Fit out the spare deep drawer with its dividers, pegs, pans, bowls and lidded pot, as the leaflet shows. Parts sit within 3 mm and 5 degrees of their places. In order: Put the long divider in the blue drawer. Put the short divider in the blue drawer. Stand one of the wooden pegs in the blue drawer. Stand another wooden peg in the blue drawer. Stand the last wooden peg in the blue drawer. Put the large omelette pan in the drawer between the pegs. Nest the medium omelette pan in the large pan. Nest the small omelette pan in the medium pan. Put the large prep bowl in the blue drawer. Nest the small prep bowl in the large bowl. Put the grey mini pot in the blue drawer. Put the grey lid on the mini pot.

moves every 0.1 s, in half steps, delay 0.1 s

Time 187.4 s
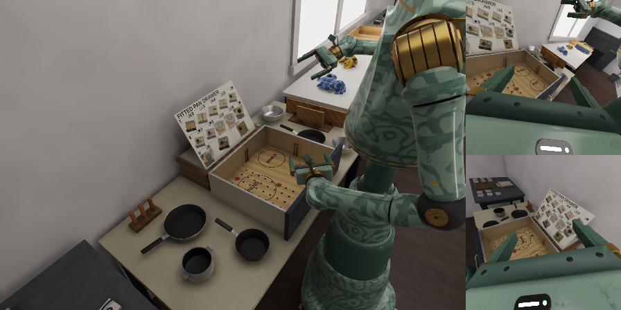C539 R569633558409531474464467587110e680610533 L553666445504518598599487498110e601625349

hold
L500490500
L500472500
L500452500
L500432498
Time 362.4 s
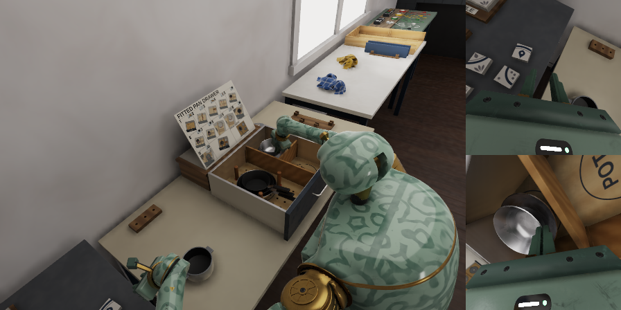C539 R539737543488595528544530416002e601685481 L413707358433570526538502592028e463665272

R500516498499500504500
R502522498
R502524500
R500520500
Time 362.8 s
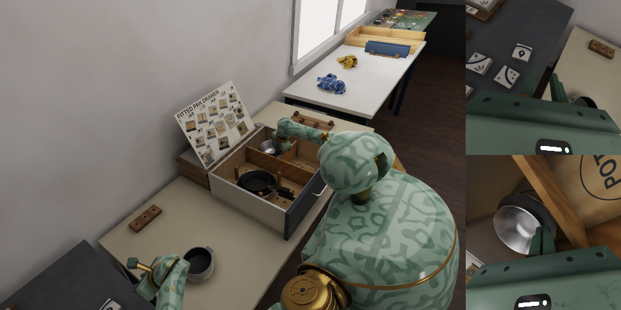C539 R539741543487595527544530415002e601687480 L413707358433570526538502592028e463665272

R500516500
R500510498
R500506498
hold
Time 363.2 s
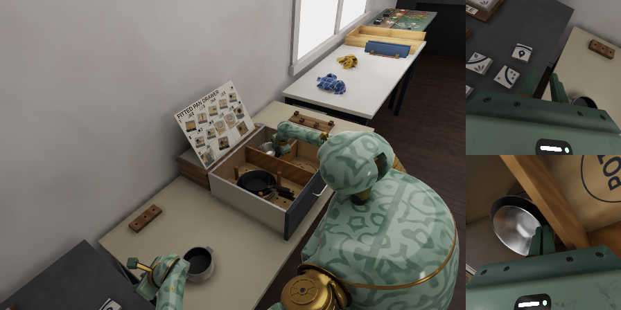C539 R539745543487595527544531415002e601688480 L413707358433570526538502592028e463665272

hold
R500500500500500500510
hold
hold
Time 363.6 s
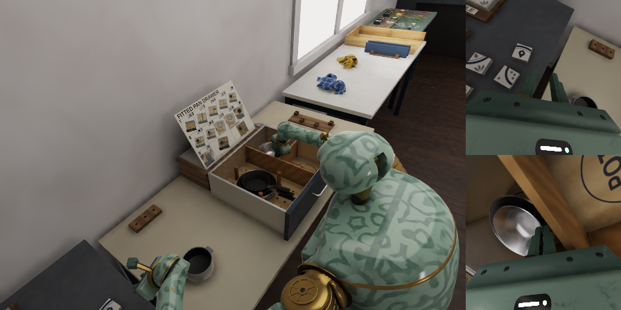C539 R539745543486595528544531416012e601688480 L413707358433570526538502592028e463665272

hold
R502496498 L502500502
R505480495 L506508511499494496500
R506456491 L510516522498486491500
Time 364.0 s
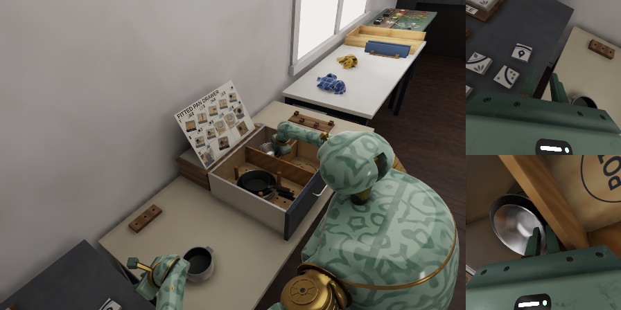C539 R539743542487595528544531416012e602687480 L413707359434571524537502593028e462665274

R502430490500498498500 L516524536499478486500
R498418491503492496500 L520532544497472481500
R491432492504482491500 L522536547497470481500
R487458492507472487540 L522534547497468481500
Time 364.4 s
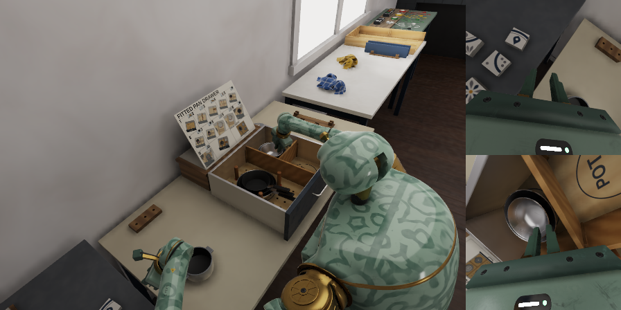C539 R539728541488595529550531419012e604682482 L417714367440579511519501598028e456670289

R481474490507466483500 L521532543498468479500
R483480491507466483500 L519528540498470479500
R485482491509466483500 L520524534500470480500
R485482491509466485500 L519522530502470480500
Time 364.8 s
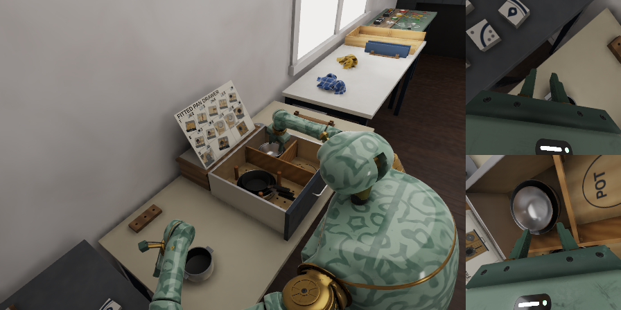C539 R535724539492594532572527437052e601681483 L421720376452588497496501600028e453673305

R485482491511466486500 L517520528504470480500
R487484493511468486500 L517520528506468481500
R489484494513468486500 L517520530506468481500
R489486492513466486500 L517520530506470481500
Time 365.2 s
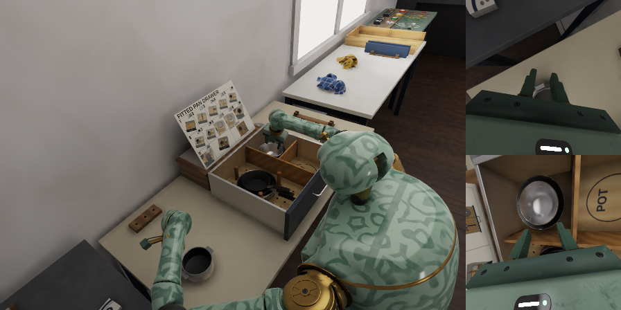C539 R532720537494592538588523459052e599680483 L425725382467594490472500596028e453674316

R494488491514466488500 L517518530508470481500
R494488489514468490500 L518520534510470481500
R494488487514468490500 L519524538512470482500
R495488485516466491500 L521526543511470484500
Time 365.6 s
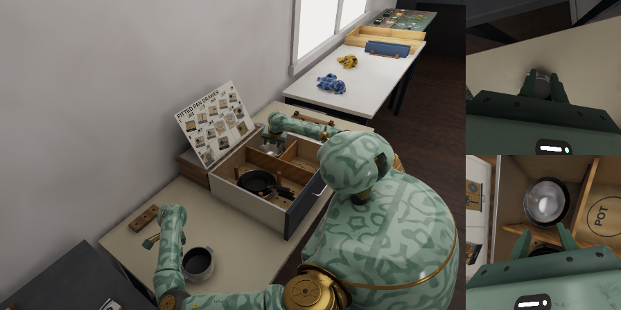C539 R531718535491589546597518484052e602680483 L428730390483598490452500587028e454675324

R498488479518466491500 L521528549513470484500
R499486475518466493500 L523530553513470484500
R499484471515468495500 L522532555513470486500
R500484467517468495500 L522534555513470486500
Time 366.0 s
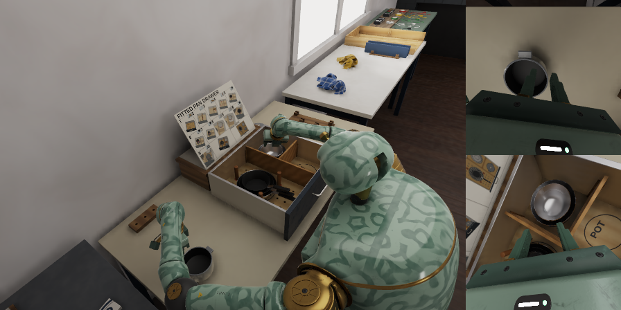C539 R530715530483583554599513511052e609680483 L433737401497600497433500574028e457679334

R501484462517466497500 L518534544510478490500
R500482459516466499500 L511530527507486495500
R500478455518466499500 L506518511504494499500
R501478451518466499500
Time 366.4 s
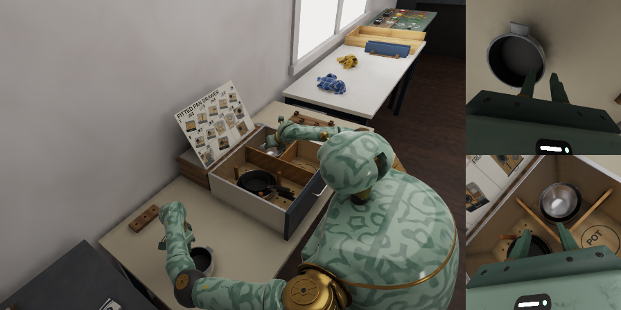C539 R530712523472577558594508534052e615679482 L436743408503600502425501566028e460681339

R501478449516468499500
R501480451516470499500
R501484460514474501500
R502488470508482501500
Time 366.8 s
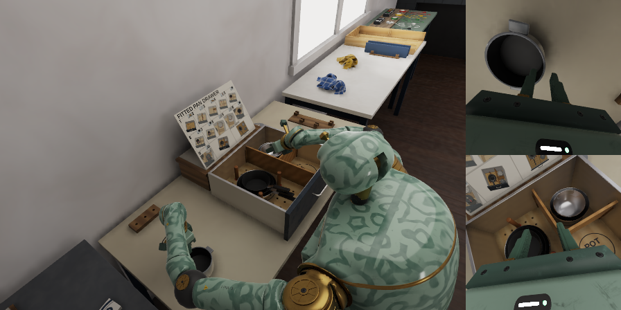C539 R530708512459569560583502555052e624675481 L436743408503600502425501566028e460682339

R501492484504490501500
hold
hold
hold
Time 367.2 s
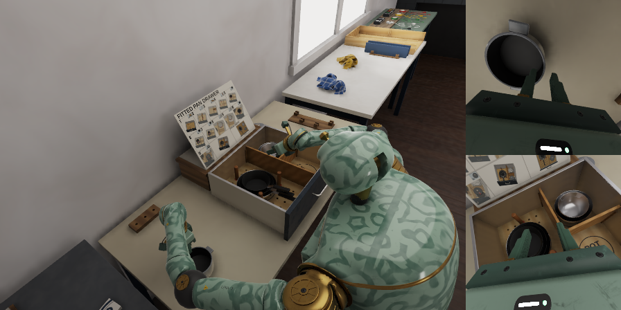C539 R530707509455567559580500560052e627674481 L436743408502600502425501566028e460682339

hold
L500516500500498500500
L498532498500496502500
L498538498
L498534498497498504500
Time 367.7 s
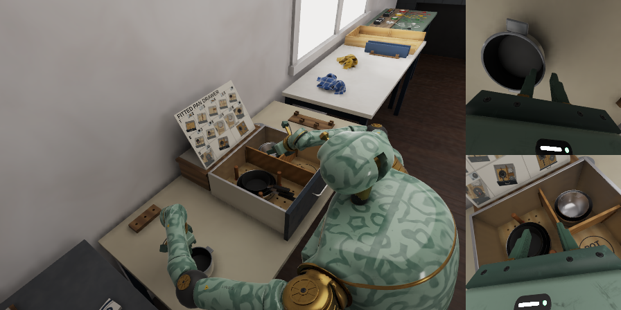C539 R530707509455567559580500560052e627674481 L436748407502600502424500564028e461684340

L500522498
hold
hold
L500498498502498500472
